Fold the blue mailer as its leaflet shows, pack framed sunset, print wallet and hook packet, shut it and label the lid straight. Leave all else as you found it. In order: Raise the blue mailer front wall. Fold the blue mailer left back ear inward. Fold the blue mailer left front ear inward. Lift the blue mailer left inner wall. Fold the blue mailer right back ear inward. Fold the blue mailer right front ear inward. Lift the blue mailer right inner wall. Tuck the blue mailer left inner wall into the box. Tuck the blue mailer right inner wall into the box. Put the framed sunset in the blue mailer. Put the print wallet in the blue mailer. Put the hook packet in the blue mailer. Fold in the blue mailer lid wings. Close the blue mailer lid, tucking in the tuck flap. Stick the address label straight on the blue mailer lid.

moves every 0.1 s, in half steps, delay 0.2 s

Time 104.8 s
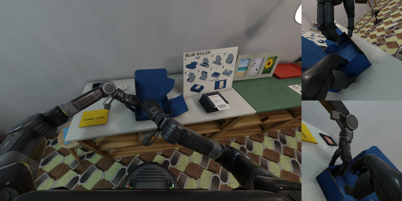C550 R493616330484583554446447566034t515523624i521572625m504573625r488572622l472574609e584620270 L473636344509600500400509502005t515453623i521432626m504433625r488434621l472436609e393587291 E500548

R460516492510508502500t500499500 Lt500496498m501502499
R454524494 Lt500497499i500504499m501501499
R460522498
R476514497
hold
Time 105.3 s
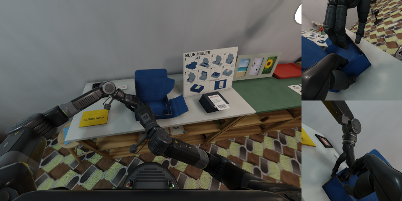C550 R484620328487577563453439564033t515523624i521571625m504572625r488572622l472574609e573626264 L473636344509600500400509502006t515454623i521433625m504433625r488434621l472436609e393587291 E500548

hold
hold
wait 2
R504498500 L500498496
hold
hold
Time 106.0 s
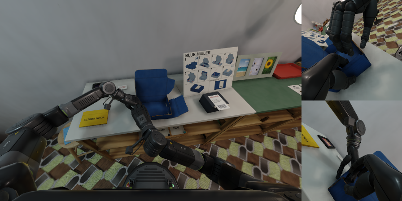C550 R480622328487577563453440564034t515522624i521571625m504572625r488572622l472574609e571627264 L473636344509600500400509502006t515454623i522433625m504433625r488434621l472436609e393587291 E500548

R502498500
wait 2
R510510496500498500500
R518522491
R518530491500498500500
R508528496
R502528498
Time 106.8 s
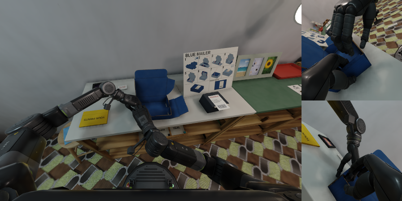C550 R482624328486577562452440564034t515522624i521571625m504572625r488572622l472574609e573627262 L473636344509600500400509502006t515454623i522433625m504433625r488434621l472436609e393587291 E500548

R500526500 Li500503499
R500518498i500501500 Lt500499500i500501500
Lt501500500i500499500m500499500r500499500l501500500
Ri501501500 Lt500501500i500498500m500498500r500498500l500499500
Lt500501499i500497500m500497500r500498500l500498500
